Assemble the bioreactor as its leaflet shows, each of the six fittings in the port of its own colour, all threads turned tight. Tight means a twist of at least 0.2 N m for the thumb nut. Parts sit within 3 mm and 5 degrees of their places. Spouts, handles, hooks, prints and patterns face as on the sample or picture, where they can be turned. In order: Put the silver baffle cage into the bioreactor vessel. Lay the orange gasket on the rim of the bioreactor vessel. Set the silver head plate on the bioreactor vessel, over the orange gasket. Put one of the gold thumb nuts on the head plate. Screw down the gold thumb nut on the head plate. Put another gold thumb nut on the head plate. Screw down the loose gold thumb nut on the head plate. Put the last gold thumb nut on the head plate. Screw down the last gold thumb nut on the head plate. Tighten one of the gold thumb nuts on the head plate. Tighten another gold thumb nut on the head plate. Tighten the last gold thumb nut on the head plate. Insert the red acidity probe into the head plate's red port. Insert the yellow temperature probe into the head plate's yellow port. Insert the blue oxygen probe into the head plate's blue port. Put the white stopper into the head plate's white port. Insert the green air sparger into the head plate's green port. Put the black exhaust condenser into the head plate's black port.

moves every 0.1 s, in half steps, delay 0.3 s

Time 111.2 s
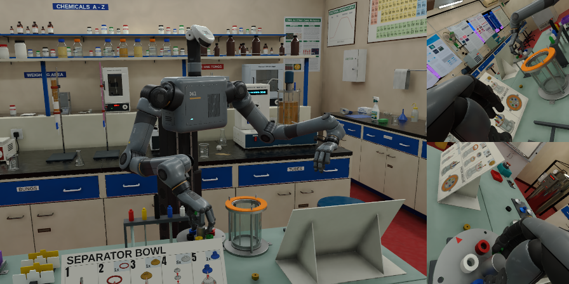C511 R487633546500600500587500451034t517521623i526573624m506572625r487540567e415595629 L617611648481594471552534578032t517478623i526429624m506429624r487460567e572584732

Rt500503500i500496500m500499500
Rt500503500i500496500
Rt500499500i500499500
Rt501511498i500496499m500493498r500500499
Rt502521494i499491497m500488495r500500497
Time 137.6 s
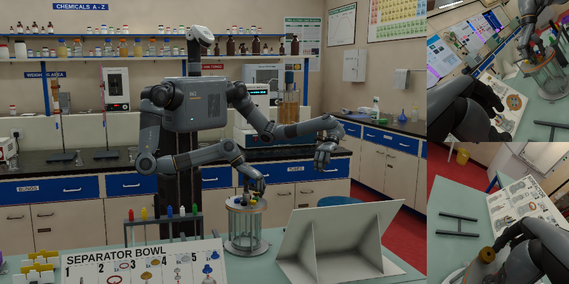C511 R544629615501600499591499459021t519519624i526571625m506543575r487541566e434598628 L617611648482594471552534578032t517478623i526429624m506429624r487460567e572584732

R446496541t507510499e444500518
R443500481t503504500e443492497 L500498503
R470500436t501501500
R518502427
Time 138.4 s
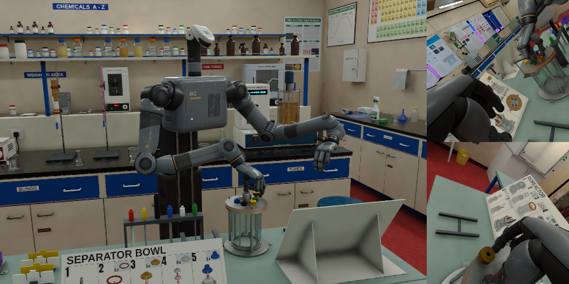C511 R544628615501600499591499459020t519520624i526571625m506543575r487541566e434598627 L617611648482594471552534578032t517478623i526429624m506429624r487460567e572584732

R446496541t507510500i500501500
R443500481t503504500 L500500503
R471500435t501500500 L498498499
R518502427e523492462 L498500496
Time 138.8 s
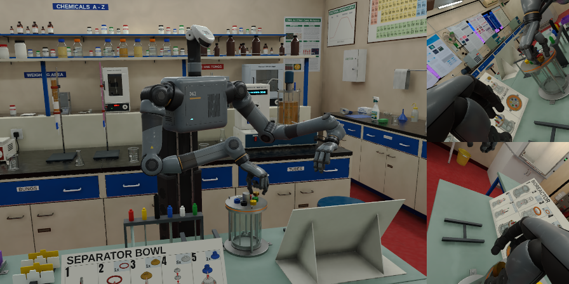C511 R542628625500600499591499458018t516522624i526570625m506543575r487541566e431599631 L617611648481594471552535578032t517478623i526429624m506429624r487460567e572584732

R555504452i499489499 L498500493
R551498479i500496500 L498500496
R522498492i500499500
Rt498503500i500501500
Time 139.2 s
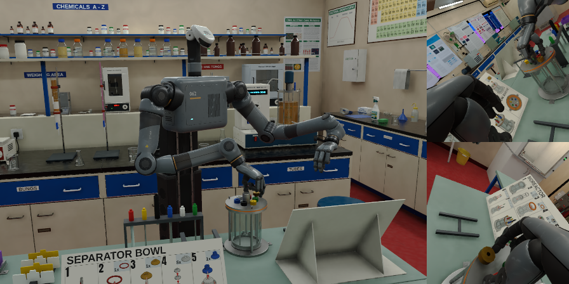C511 R544628614501600500591499459022t520519624i526571625m506543575r487541566e434598626 L617611648481594471552534578032t517478623i526429624m506429624r487460567e572584732

hold
R500498500500500500500
Rt501500500
R506502521
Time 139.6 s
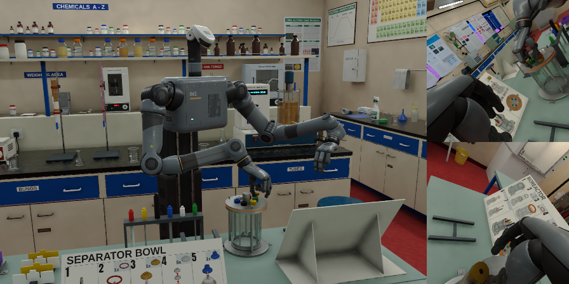C511 R547628613500600499591499458018t516522624i526570625m506543575r487541566e436598625 L617611648481594471552534578032t517478623i526429624m506429624r487460567e572584732

R513502557
R496500571
R458498564
R442498514t509507500 L504500508
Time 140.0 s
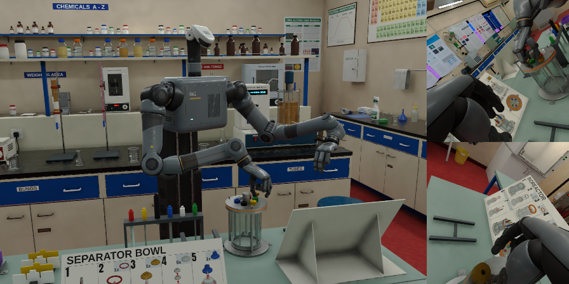C511 R547629617500600498591500458021t507520623i526571625m506543575r487541566e437598627 L617611647481594471552534578032t517478623i526429624m506429624r487460567e572584732

R453500456t502502500
R495500431 L498500496
R540504432i499492499
R560502487i499492499 L496500489
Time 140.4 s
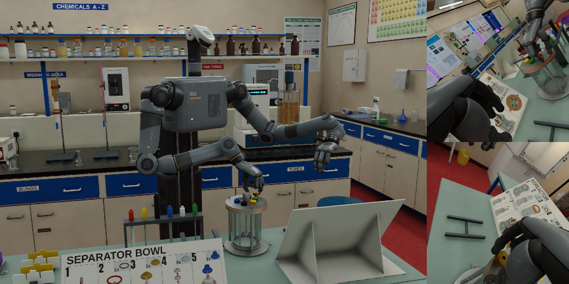C511 R539628623501600499591499459022t518522624i526578626m506543575r487541566e428598629 L618611649481594471552535578032t517478623i526429624m506429624r487460567e572584732

R547498544i500498500e548504508 L500500497500502500500
R505498569t498502499
R460498561t506508499i500501500 L502500507
R440500510t504507499 L502500507
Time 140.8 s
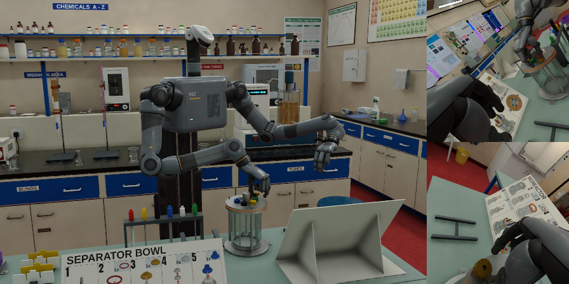C511 R547629617499600499591500458024t511516624i526569625m506543575r487541566e437598627 L617611647481594472552534578032t517478623i526429624m506429624r487460567e572584731

R453500453t502502500 L499498502500498500500
R495500431t501500501
R540502432i499491499
R561502488t500499500
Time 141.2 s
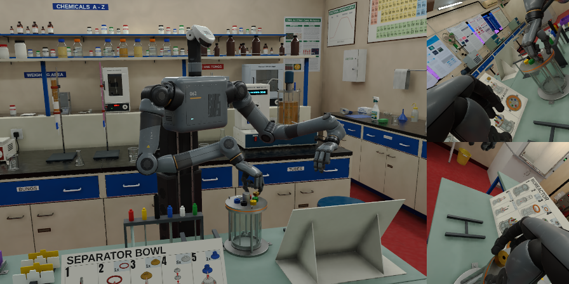C511 R539628623501600500591499459022t517523623i526579626m506543575r487541566e428598629 L617610649481594471552535578032t517478623i526429624m506429624r487460567e572584732

R548498542t497502499 L501500498
R505498569i500501500
R460498561t506508500i500501500e458504520 L501500506
R440498510t504508500
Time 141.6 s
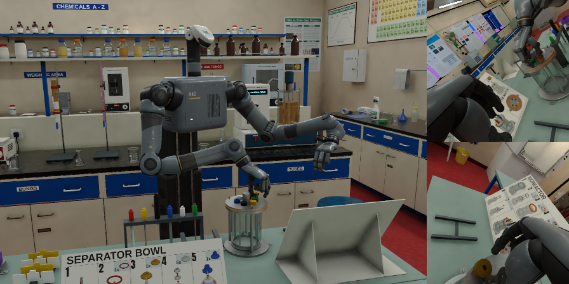C511 R547629617499600499591500458025t511515623i526570625m506543575r487541566e437598627 L617611647481594471552534578032t517478623i526429624m506429624r487460567e572584732

R453500453t501502500
R496500432
R541504435t500499500i499490499
R563500490i499493499
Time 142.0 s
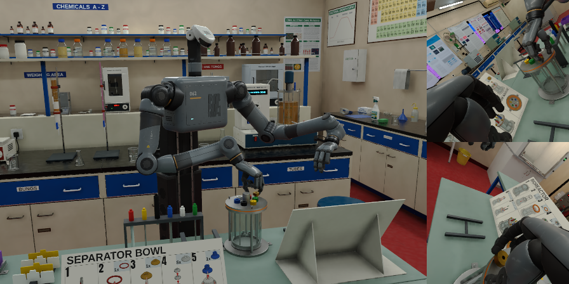C511 R539628622501600499591499459022t517523623i526580626m506543575r487541566e428598628 L617611649481594471552535578032t517478623i526429624m506429624r487460567e572584732

R548498542i500498500 L501500498
R507498568
R459498559t507508500i500501500
R440498510t505508500 L501500506
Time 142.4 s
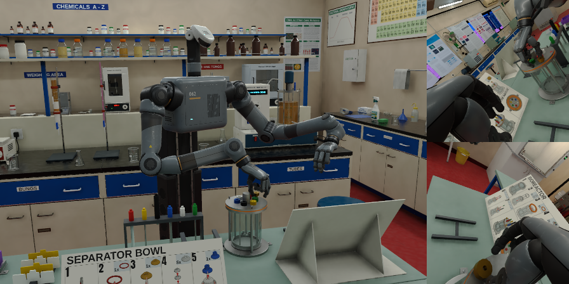C511 R547629617499600499591500458025t510515623i526570625m506543575r487541566e437598626 L617611647481594471552534578032t517478623i526429624m506429624r487460567e572584732

R453500453t501502500e451488478
R496502432
R541504435t500499500i499490499
R563500490t500499500
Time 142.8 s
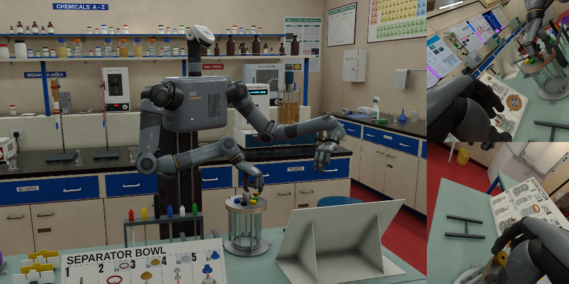C511 R540628624501600499591499459019t517523624i526574625m506543575r487541566e430598629 L617611648481594471552535578032t517478623i526429624m506429624r487460567e572584732

R548498542i500498500 L500500500
R507498568t499503499i500501500 L500500503
R458498561i500501500
R439498512t505508499
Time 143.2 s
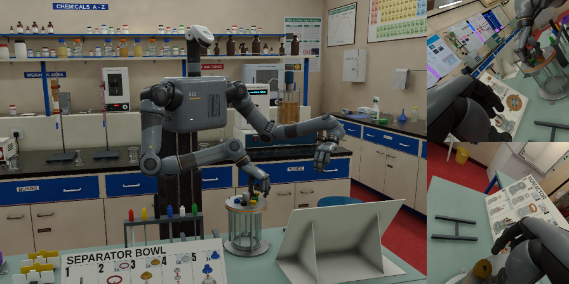C511 R547629617499600499591500458025t510515624i526570625m506543575r487541566e437598625 L617611647481594471552534578032t517478623i526429624m506429624r487460567e572584732

R453500453t502502500 L499500502
R496500432
R541504435i499490499e544492466 L499500494
R563500490t499499500
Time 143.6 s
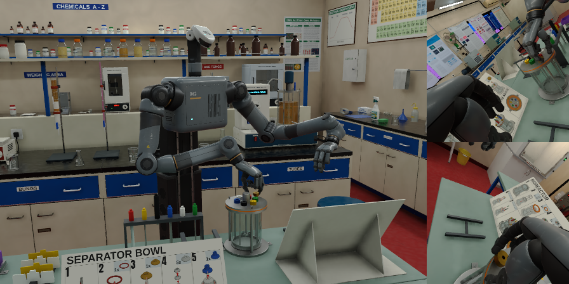C511 R539628623501600499591499460022t517523623i526579626m506543575r487541566e428598628 L617611649481594471552535578032t517478623i526429624m506429624r487460567e572584732

R548498542i500498500 L501500498
R507498568t499502500i500501500
R458498561t507508500i500501500
R440498510t505508500
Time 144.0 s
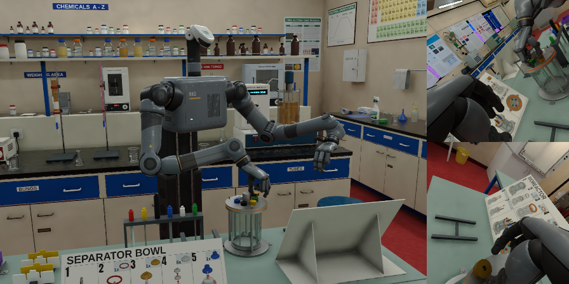C511 R547628616500600499591500458023t514517623i526570625m506543575r487541566e435597624 L617611647481594471552534578032t517478623i526429624m506429624r487460567e572584732

R453500453t502502500 L499500502
R475502436
R484504448i499491499 L499500494
Rt499499500i499489499 L496498492
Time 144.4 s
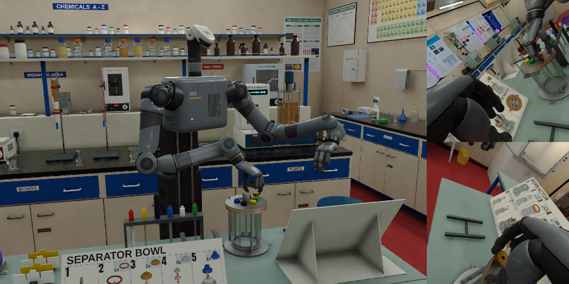C511 R539628623501600500591499459022t517523623i526579626m506543575r487541566e428597627 L617611649481594471552535578032t517478623i526429624m506429624r487460567e572584732

R497498500i500497500
R500498503
Ri500501500 L502500504
Ri500501500
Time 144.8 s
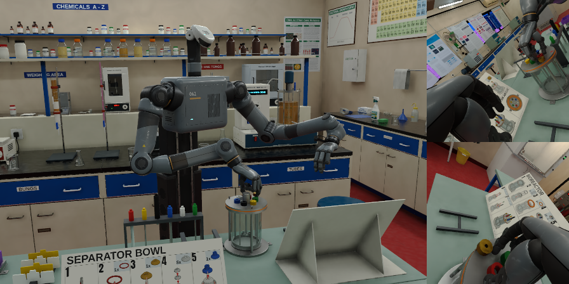C511 R537628616500600499591499458018t517522623i526569625m506543575r487541566e426596625 L617611647481594471552534578032t517478623i526429624m506429624r487460567e572584732

R501502498
Ri500501500
R502500501
L500500503
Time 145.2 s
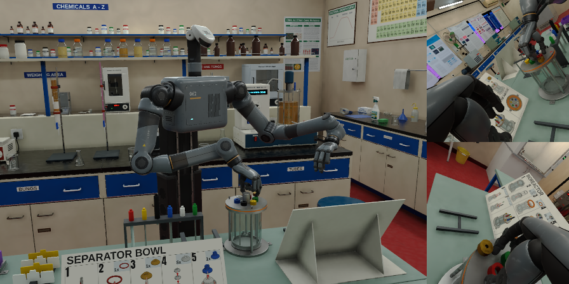C511 R537628616500600499591499458018t516522623i526570625m506543575r487541566e426596625 L617611647481594471552534578032t517478623i526429624m506429624r487460567e572584732

hold
R506500499
R536500494
R565500494
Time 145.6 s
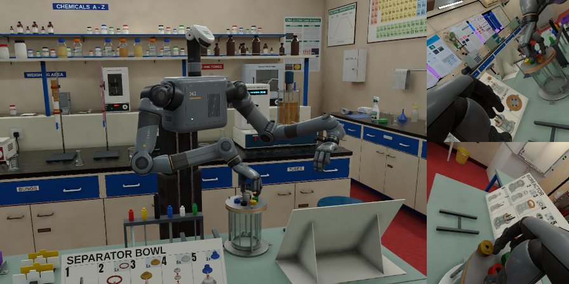C511 R537628616500600499591499458019t516522623i526571625m506543575r487541566e427596625 L617611648481594471552534578032t517478623i526429624m506429624r487460567e572584732

R559498523
R532500552t499507499e530506514
R484498557t504508500e483506517
R448496535t507513500
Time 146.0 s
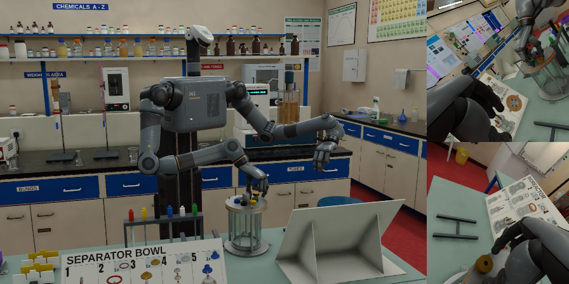C511 R546629617499600499591500458024t513516624i526571625m506543575r487541566e436597625 L617611648481594471552534578032t517478623i526429624m506429624r487460567e572584732

R446500484t503505500
R472500443t500499500
R517502439
R550504464i499491499
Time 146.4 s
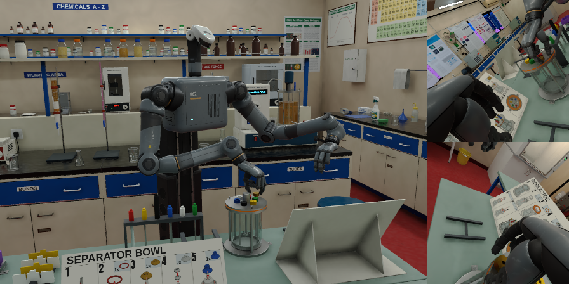C511 R540628623501600499591499459018t517525624i526574625m506543575r487541566e429598627 L617611648481594471552535578032t517478623i526429624m506429624r487460567e572584732

R553500515 L498500496
R527500556i500499500
R485498563 L501500506
R451496537t508509500i500501500
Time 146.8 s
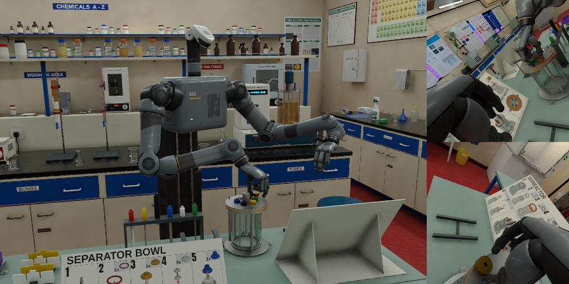C511 R546629616500600499591500458022t513518624i526570625m506543575r487541566e436597624 L617611647481594471552534578032t517478623i526429624m506429624r487460567e572584732

R450500482t503504500e448492491 L502500504
R475500443t501501500e472486472
R515502437 L499500494
R548504464t499499500i499492499
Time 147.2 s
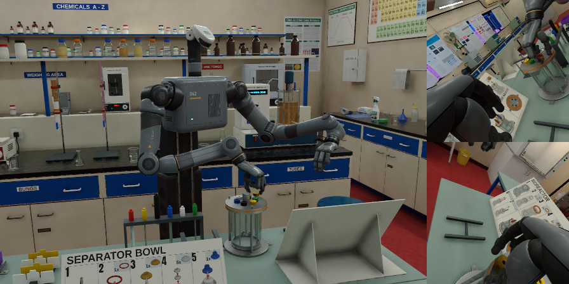C511 R541628624500600499591499458018t517522624i526570625m506543575r487541566e432598627 L617611648481594471552535578032t517478623i526429624m506429624r487460567e572584732

R551498516i500497500 L498500496
R528498554i500499500 L500500503
R485498560t503504500
R451496537t509508500i500501500
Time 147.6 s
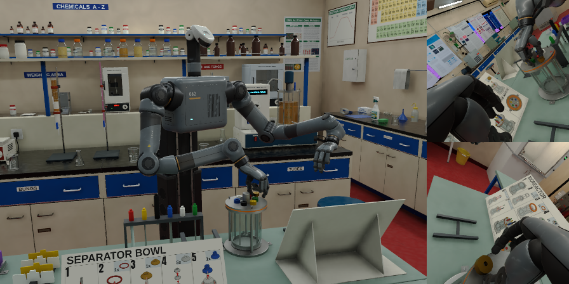C511 R546629616500600499591500458021t513519624i526570625m506543575r487541567e436597623 L617611647481594471552534578032t517478623i526429624m506429624r487460567e572584732

R450500485 L502500504
R475500446t501501500
R517502439i500497500 L499500494
R548504464i499491499
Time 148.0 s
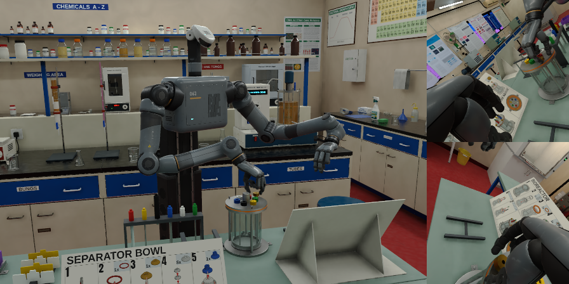C511 R540628623501600499591499459019t518522624i526573625m506543575r487541566e429597626 L617611648481594471552535578032t517478623i526429624m506429624r487460567e572584732

R550498515i500497500 L498500496
R525498554e528506513
R485498560i500501500
R455496536t507508500
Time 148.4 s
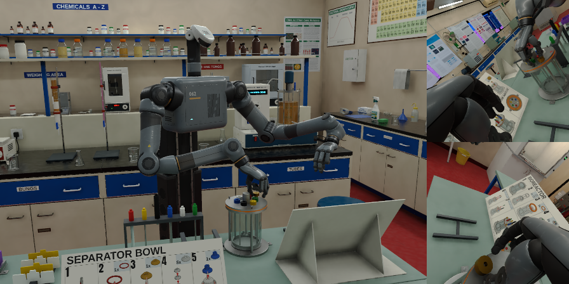C511 R546629616500600499591500458021t514519624i526570625m506543575r487541567e436597623 L617611647481594471552534578032t517478623i526429624m506429624r487460567e572584732

R451500483t502503500
R475500446 L498498499
R515502440
R547504468i499492499
